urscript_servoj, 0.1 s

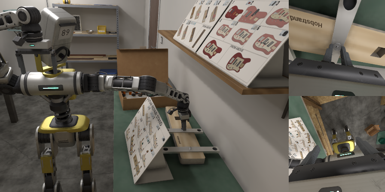R joints 157 6 -104 76 -25 103 -111, 278 22 512, 0 0 -100, 0 -100 0, 110. L joints 108 55 109 73 74 54 -39, 84 741 73, 1 16 -99, -100 8 0, 24. Torso joints 474. Base. Camera 1117 327 783, -90 14 -42, 13 99 4
servoj([2.7332, 0.1068, -1.8089, 1.3286, -0.4324, 1.7923, -1.9309]) # right
rq_move(0) # right
servoj([1.8906, 0.9686, 1.9033, 1.2719, 1.2924, 0.9452, -0.6794]) # left
rq_move(200) # left
set_torso([0.474])
set_base([0.000, 0.000, 0.0000])

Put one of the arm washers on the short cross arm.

servoj([1.8860, 0.9738, 1.9133, 1.2679, 1.2927, 0.9403, -0.6804]) # left
rq_move(203) # left
set_base([0.000, 0.000, -0.0001])
